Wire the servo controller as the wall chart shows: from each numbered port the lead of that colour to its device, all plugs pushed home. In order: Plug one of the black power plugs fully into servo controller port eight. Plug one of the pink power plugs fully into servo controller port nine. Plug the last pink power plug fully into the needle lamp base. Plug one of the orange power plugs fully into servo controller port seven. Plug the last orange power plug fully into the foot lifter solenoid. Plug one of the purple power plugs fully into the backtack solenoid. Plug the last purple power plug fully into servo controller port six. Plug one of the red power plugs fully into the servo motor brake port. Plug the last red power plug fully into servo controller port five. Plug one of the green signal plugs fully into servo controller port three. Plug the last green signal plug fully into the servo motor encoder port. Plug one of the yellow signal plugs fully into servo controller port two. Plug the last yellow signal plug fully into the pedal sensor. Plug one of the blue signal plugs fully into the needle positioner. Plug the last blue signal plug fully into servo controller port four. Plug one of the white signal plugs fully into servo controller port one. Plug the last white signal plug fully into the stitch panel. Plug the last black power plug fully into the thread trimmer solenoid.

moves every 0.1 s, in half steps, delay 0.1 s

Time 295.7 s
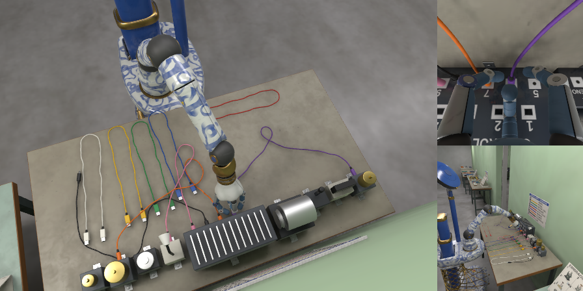C567 R519761302518584449596473490034t500480642i530517647m518489595e466672394

R488456533
R484448547
R478450558
R478462560
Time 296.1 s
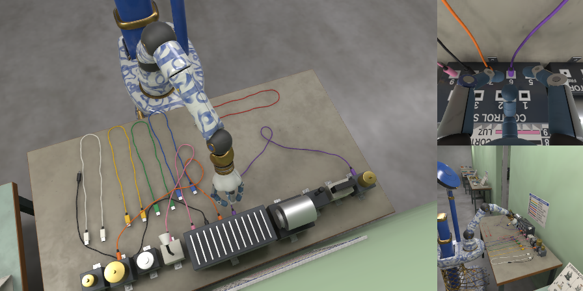C567 R517752309519584448596472490034t500480642i529517647m518489595e462665401

R482474555
R487488539
R492496523
hold
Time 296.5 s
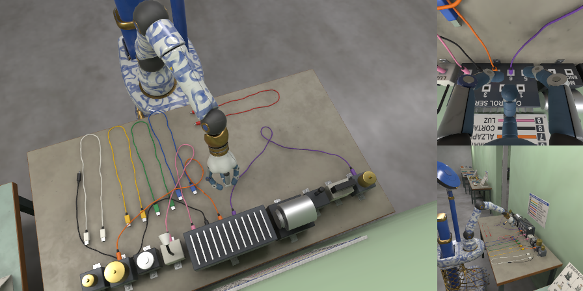C567 R513746320519584448596472490034t500480642i529517647m518489595e457659412

hold
hold
R495496518500506500500t500502495i488493489m491506517
R491494537500516500500t500497491i491495486m464521536
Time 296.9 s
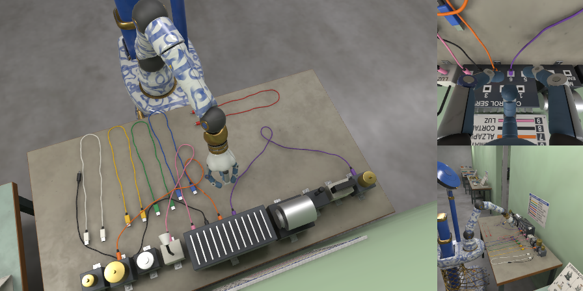C567 R513746321518584449596473490034t500480642i529517647m518489595e457659413

R486496553500526500500m465521533
R484502559500532500500i500500495m472516520
R486504559500534500500t500499499
R486506557500536500500
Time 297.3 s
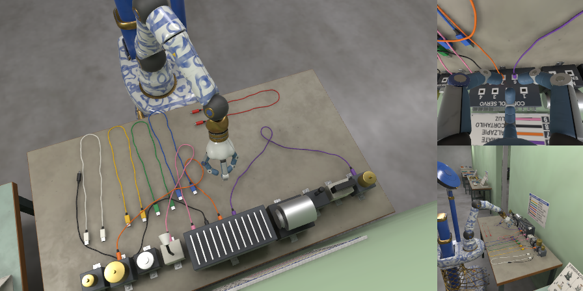C567 R510745329512584447593472477024t500477633i520511633m488507629e457656421

R486508557500536500500
R486508557500536500500
R486508555502536502500
R488510555502536502500
